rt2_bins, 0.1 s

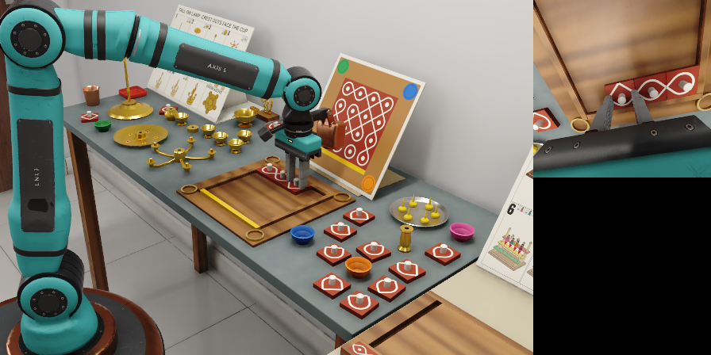R 619 -188 32, 0 0 -100, -15 99 0, 32. Camera -83 -1249 703, 45 76 -46, 86 -51 0

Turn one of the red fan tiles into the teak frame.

0 128 128 134 128 127 124 180
